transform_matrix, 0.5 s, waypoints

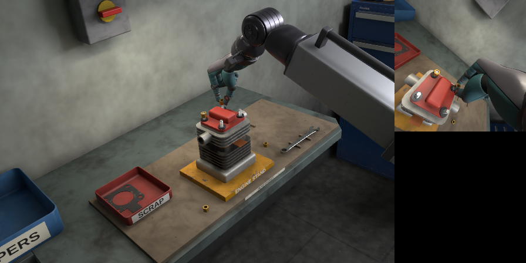R 786 195 209, 3 1 -100, 97 24 3, 0, tips 15 41 122, 16 64 122, 7 33 71, -8 29 64, -17 31 57. Base. Camera 30 644 658, 77 -37 -52, -49 -86 -11
matrix: -0.236 0.971 0.032 0.786 0.972 0.236 0.007 0.195 0.000 0.033 -0.999 0.209; gripper: 0.000; thumb: 0.015 0.041 0.122; index: 0.016 0.064 0.122; middle: 0.007 0.033 0.071; ring: -0.008 0.029 0.064; little: -0.017 0.031 0.057
base: 0.000 0.000 0.000

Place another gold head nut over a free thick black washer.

matrix: -0.236 0.971 0.030 0.786 0.972 0.236 0.007 0.195 0.000 0.031 -1.000 0.207; thumb: 0.016 0.052 0.118; index: 0.017 0.053 0.120; middle: 0.007 0.033 0.070; ring: -0.008 0.028 0.064; little: -0.016 0.031 0.059
